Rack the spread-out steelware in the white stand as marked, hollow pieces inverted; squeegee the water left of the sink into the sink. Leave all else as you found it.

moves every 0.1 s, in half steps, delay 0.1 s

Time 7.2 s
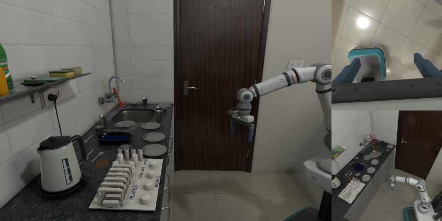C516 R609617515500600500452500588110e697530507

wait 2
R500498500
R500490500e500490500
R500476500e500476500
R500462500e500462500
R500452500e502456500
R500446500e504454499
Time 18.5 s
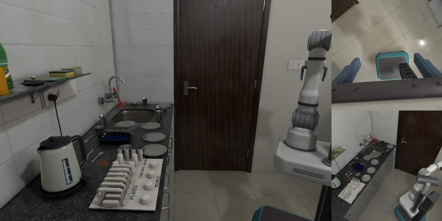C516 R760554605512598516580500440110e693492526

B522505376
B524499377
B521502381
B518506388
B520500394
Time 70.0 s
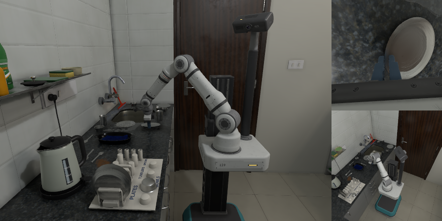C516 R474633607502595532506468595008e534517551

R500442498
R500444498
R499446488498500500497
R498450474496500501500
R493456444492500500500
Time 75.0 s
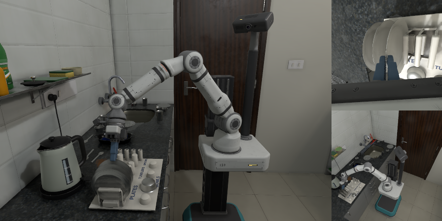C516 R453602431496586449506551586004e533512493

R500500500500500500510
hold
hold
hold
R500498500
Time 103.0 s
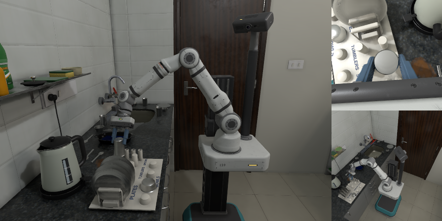C516 R447609479487584447403500524047e532510514

R498558500500500500500
R500554500
R500542500
R502528500
R500516500
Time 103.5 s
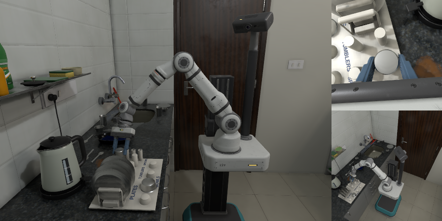C516 R447623479487583446403500524047e526515513

R500508500
hold
hold
R500500500
hold
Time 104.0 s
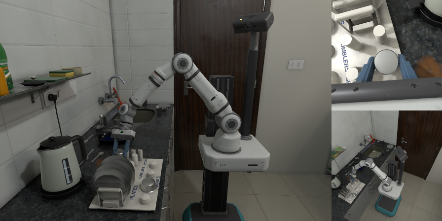C516 R447624479487583446403500524047e526515514

hold
hold
R500500500500500500510
hold
hold
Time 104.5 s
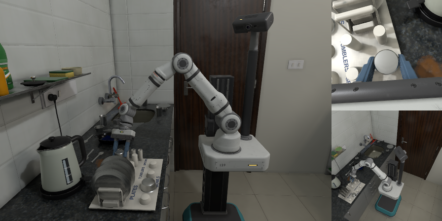C516 R447624479487583446403500524047e526515513

hold
hold
hold
R500496502
R502488510
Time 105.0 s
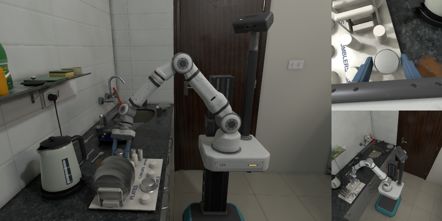C516 R447624479487583446403500524057e526515514

R503478520
R502468533504498501500
R493468549509494504500
R480478571518488506500
R465496593529482507529
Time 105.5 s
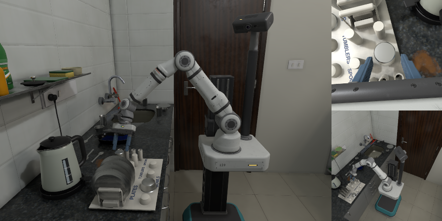C516 R447617488487585450402497521057e529512517

R451508611537476509500
R443514621540474511500
R440514626542474512500
R440514626545474514500
R440512626545472514500
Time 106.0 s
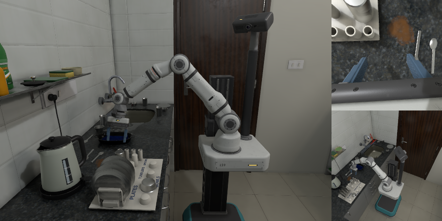C516 R433619518486597478401485496086e521519523

R438512626545472514500
R438512626545472514500
R438510626545474514500
R438508624545474514500
R436508625545472514500
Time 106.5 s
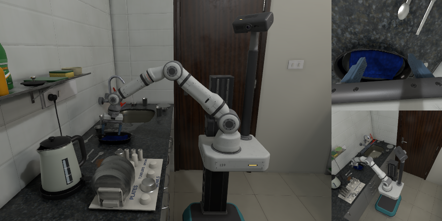C516 R417622552475596513409481464086e513528531

R436508625544472512500
R438508624542474512500
R437508620543474514500
R441506611541474515500
R449504595536478512500
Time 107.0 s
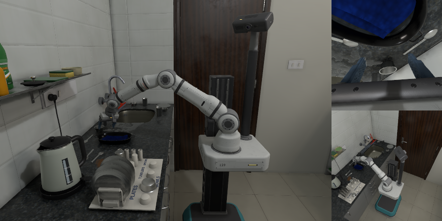C516 R400624585459582540423491437086e506541540

R460504574529482509500
R473502548518488506500
R484500527509494504500
hold
R498500500502498501500
